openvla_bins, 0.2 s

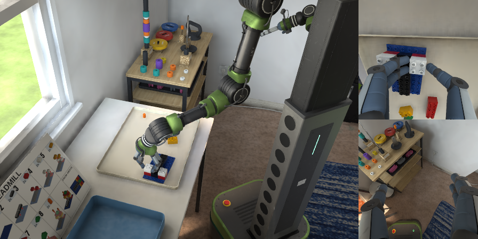R 522 -485 1953, -35 12 93, 89 -26 37, 126, tips 0 -75 146, 12 74 147, -12 74 147. L -133 204 1514, 2 80 61, -95 -17 26, 33, tips 0 25 144, 12 -26 146, -12 -25 146. Base. Camera 1166, 4 -77 -63

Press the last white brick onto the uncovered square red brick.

128 128 128 128 128 128 255 128 128 128 128 128 128 128 128 128 130 117 125 127 132 131 73 128 128 128 128 127 128 128 128 128 128 128 128
